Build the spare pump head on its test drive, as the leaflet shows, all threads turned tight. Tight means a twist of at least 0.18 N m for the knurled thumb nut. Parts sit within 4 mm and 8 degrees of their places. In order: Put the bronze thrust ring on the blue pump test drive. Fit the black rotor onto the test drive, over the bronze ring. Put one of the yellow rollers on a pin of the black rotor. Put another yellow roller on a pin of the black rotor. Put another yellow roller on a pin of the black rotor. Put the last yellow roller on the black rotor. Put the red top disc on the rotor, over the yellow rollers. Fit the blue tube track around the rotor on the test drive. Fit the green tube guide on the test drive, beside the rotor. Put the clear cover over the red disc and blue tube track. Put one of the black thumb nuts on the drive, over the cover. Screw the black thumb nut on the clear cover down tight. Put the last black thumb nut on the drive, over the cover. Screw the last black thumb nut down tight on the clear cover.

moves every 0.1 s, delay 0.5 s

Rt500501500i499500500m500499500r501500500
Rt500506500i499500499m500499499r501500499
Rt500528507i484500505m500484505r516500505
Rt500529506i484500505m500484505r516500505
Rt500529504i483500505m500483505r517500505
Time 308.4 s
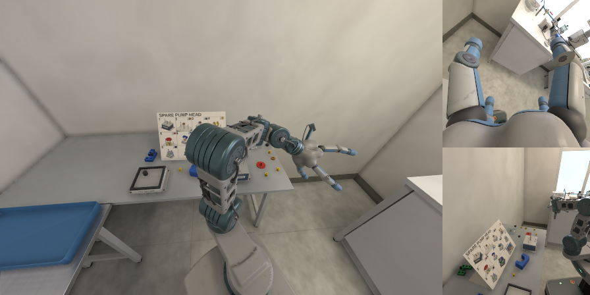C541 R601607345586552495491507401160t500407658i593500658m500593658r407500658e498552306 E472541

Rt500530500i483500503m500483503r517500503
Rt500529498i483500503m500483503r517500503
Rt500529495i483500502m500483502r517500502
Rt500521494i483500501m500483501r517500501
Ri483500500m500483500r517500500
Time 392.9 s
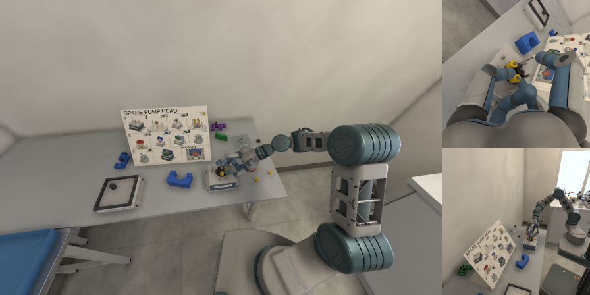C549 R507646344418557493490498599010t500484657i562500658m500514658r524500598e581564307 E512549

Rt500493499
Rt500493498m500505500
Rt500493500m500505500
Rt500497502m500505500
Rt500499502m500505500
hold
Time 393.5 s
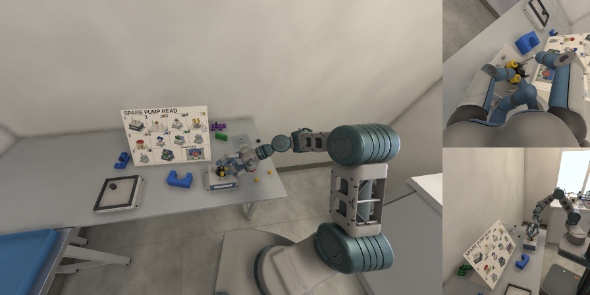C549 R507647344418557493490498599014t500482656i562500658m500515658r524500598e581565307 E512549

hold
hold
R502494500
R506488500
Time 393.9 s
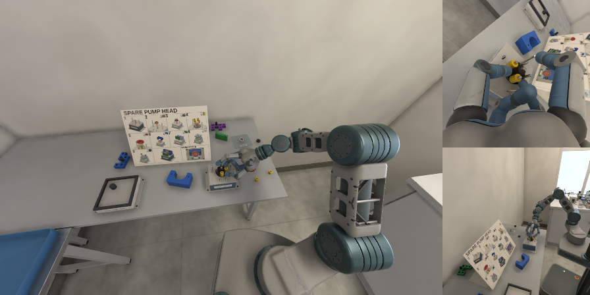C549 R507647344418557493490498599028t500474657i562500658m500521658r524500598e581565307 E512549

R512479501500501499500
R517473501499504496500
R521480500496511486500
R524492500494519477500
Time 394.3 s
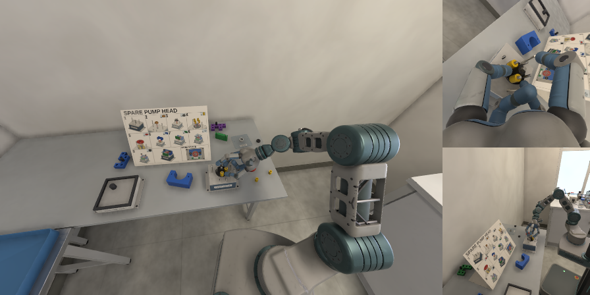C549 R507646344418557492490498599029t500475657i562500658m500524658r524500598e581564307 E512549

R525499500494526473500
R527502500495529473500
R528503500497532475500
R529504500499535478500
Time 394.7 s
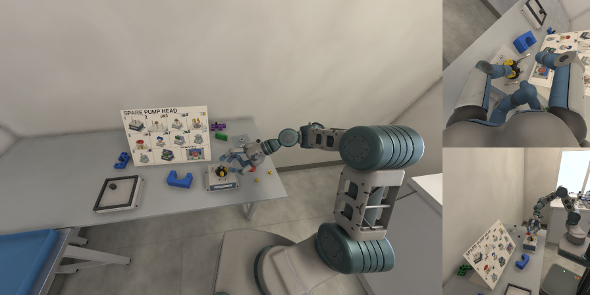C549 R514637345423564497497501600029t500475657i562500658m500524658r524500598e583558297 E512549

R532505500499539482500
R536506500499542486500
R540507501498544491500
R542508502497546496500
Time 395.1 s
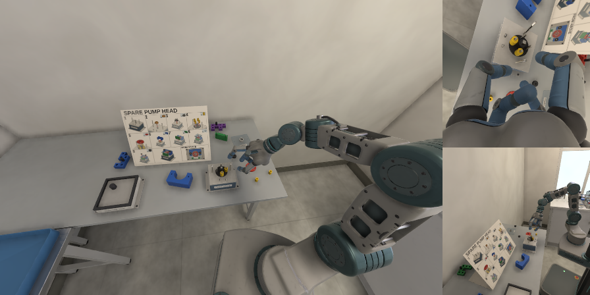C549 R526638345455588517539502592029t500476657i562500658m500524658r524500598e581550277 E512549

R541508502497543500500
R537507502497538503500
R531506501497532504500
R524504501497525503500
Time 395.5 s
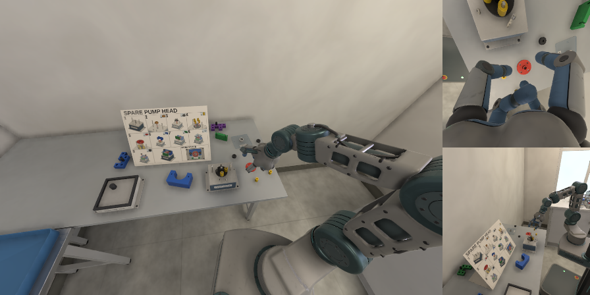C549 R543641346489594531584492553029t500476657i562500658m500524658r524500598e583549269 E512549

R516503501498516502500
R509502501499509501500
R504501500500504501500
R501500500
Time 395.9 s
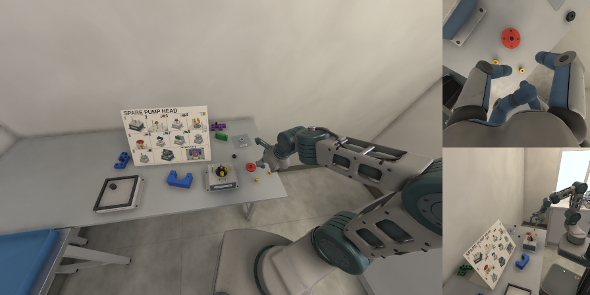C549 R559644346503596528600497499029t500476657i562500658m500524658r524500598e583549269 E512549

hold
R500500500500500499500
hold
hold
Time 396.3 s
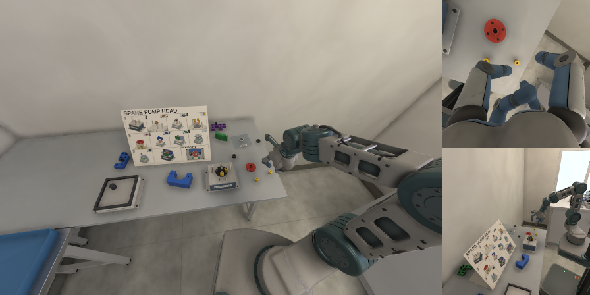C549 R564645347505597525598500482029t500476657i562500658m500524658r524500598e583549270 E512549

hold
R500504502
R501509504
R501518507500500501500
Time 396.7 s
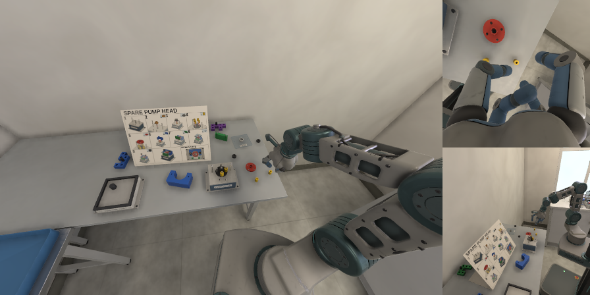C549 R564645347505597526598499482029t500476657i562500658m500524658r524500598e583549270 E512549

R502526509
R502530510
R502530509e493508522
R501526506e495508517
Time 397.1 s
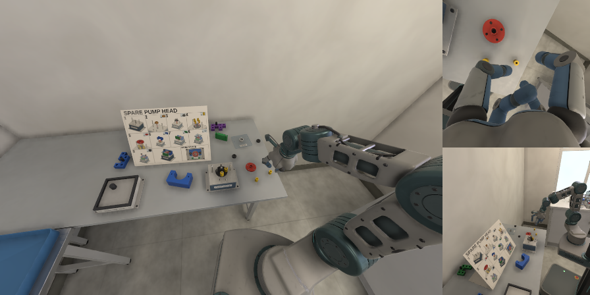C549 R564647347506597525598499482029t500476657i562500658m500524658r524500598e582549271 E512549

R501520503e496506514
R501514502e497503510
R500509501e498502507
R500504500e499501503
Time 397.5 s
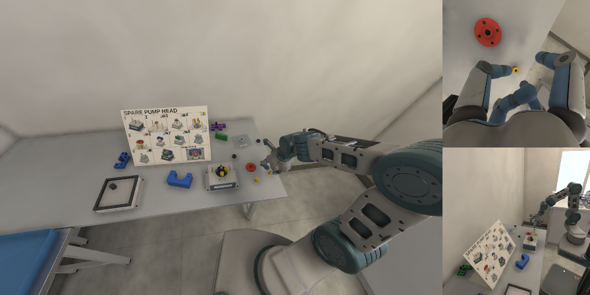C549 R565660351505597525598500482029t500476657i562500658m500524658r524500598e579551281 E512549

Re500500501
hold
hold
hold
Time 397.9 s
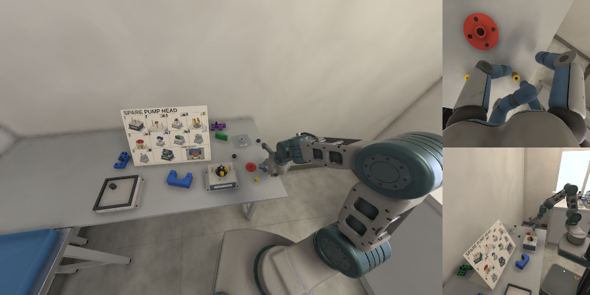C549 R565665352505597525598500482029t500476657i562500658m500524658r524500598e577553286 E512549

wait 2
Rt500508501m500495501
hold
Rt500507500
Rm500493499
Rm500492498
Rt500501500m500491497
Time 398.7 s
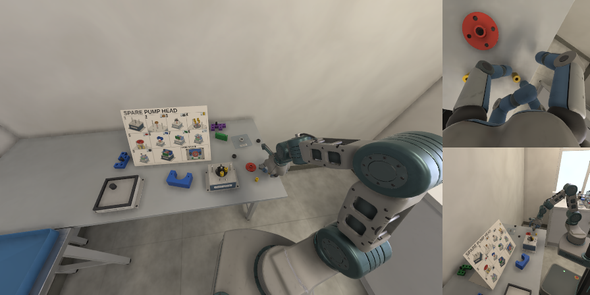C549 R565666352505597525598500482028t500477658i562500658m500523658r524500598e577553286 E512549

Rm500491497
Rt500503499m500490496
Rt500505498
Rt500507497
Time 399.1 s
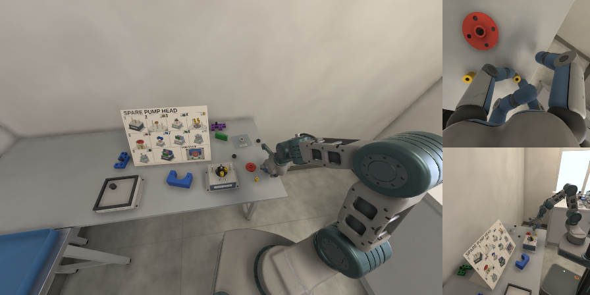C549 R565666352505597525598500482014t500483658i562500658m500516658r524500598e577553286 E512549

Rt500509496
Rt500510495
R500499500
R500494500
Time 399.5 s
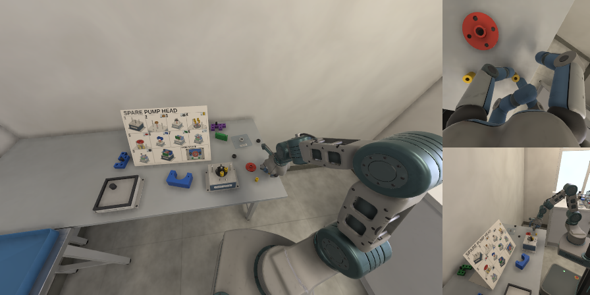C549 R565666352505597525598500482012t500482659i562500658m500513658r524500598e577553286 E512549

R499487499
R495476497
R488467496500499500500
R472463496500496500500
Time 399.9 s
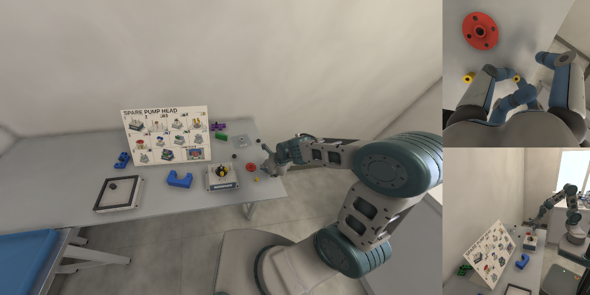C549 R565666352505597525598500482011t500485657i562500658m500515658r524500598e577553286 E512549

R457464497499494500500
R448464498499493500500
R446465498499493500500
R445466498500493500500
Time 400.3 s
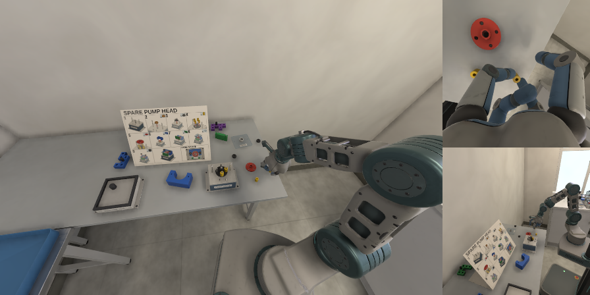C549 R562656351504596526598500483011t500485657i562500658m500515659r524500598e579551279 E512549

R444468498500493500500
R442473497500493500500
R442479497500493500500
R445491498500493500500
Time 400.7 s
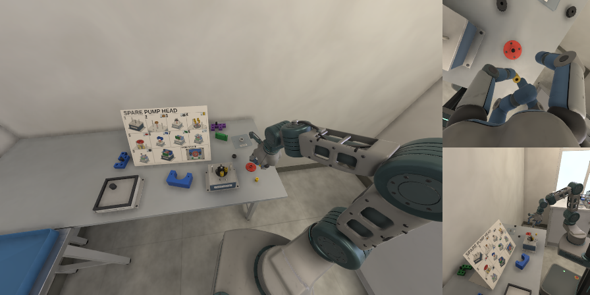C549 R542640350502597526600500492011t500485657i562500658m500515659r524500598e577550278 E512549

R452503498500494500500
R465512498500495500500
R477516499
R489514500e490505503
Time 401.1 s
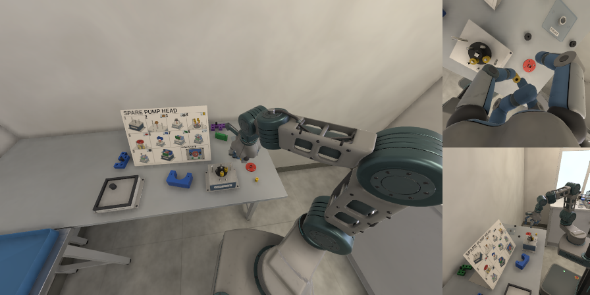C549 R517628349499597526600500503011t500485657i562500658m500515659r524500598e569550285 E512549

R497511500
hold
R501502500500499500500
hold
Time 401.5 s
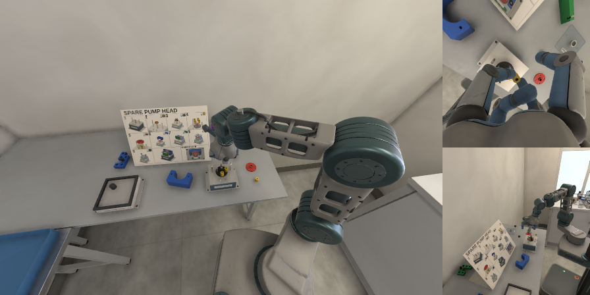C549 R501632348498597526600500510011t500485657i562500658m500515659r524500598e558551291 E512549

hold
hold
hold
hold
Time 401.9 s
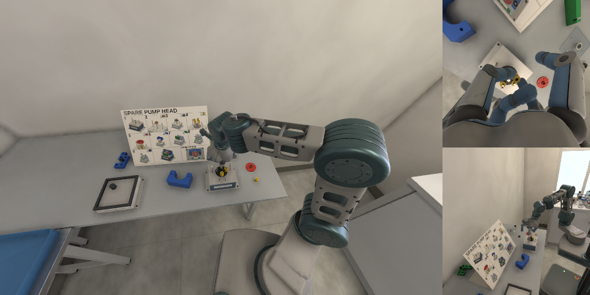C549 R500635348497597526599500510011t500485657i562500658m500515659r524500598e557552291 E512549

R499501500500500499500
R499503500501500497500
R499504500501499496500
R499504499501499497500
R500504500500500498500
R500504500
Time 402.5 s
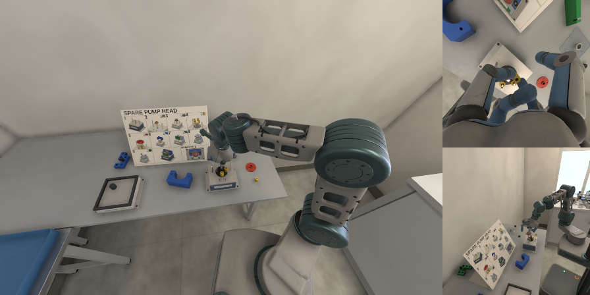C549 R500635348498597526599500510011t500485657i562500658m500515659r524500598e557552291 E512549

R499503500
R500502500
R500502500
R500502500
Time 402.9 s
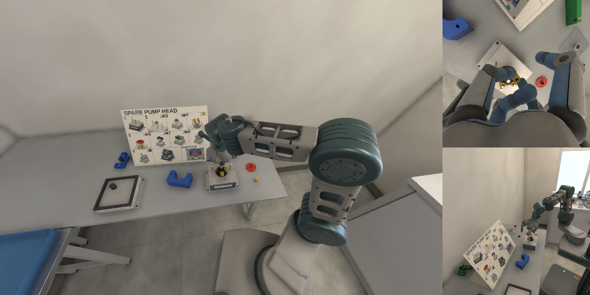C549 R500637348502596527599495511011t500485657i562500658m500515659r524500598e554553292 E512549

R500502500
hold
R500502500
R500504500
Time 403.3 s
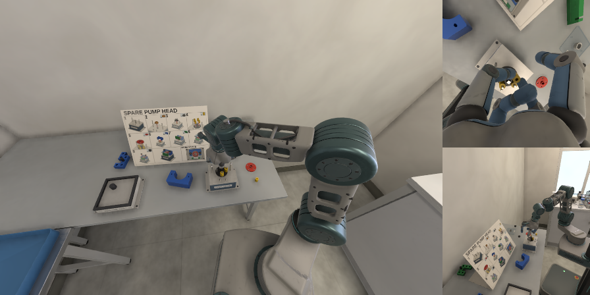C549 R500638348502596526599495511011t500485657i562500658m500515659r524500598e553553293 E512549

R500505501496500499500
R500505502488500498500
R499506503482500498500
R499506504479500498500
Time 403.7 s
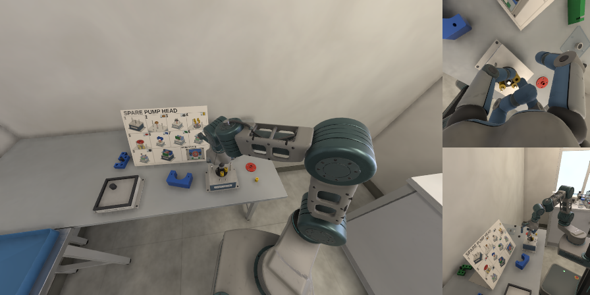C549 R500639348502596526599495511011t500485657i562500658m500515659r524500598e553553293 E512549

R500505504479500498500
R500505504479500498500
R501506503484500499500
R502506502492500500500
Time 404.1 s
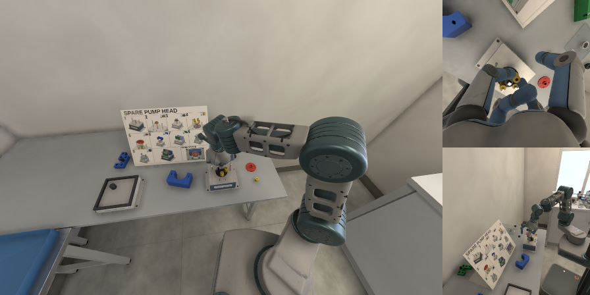C549 R500641348504599515599494512011t500485657i562500658m500515659r524500598e550555298 E512549

R501504500
R500503499
R500503500
R500502500
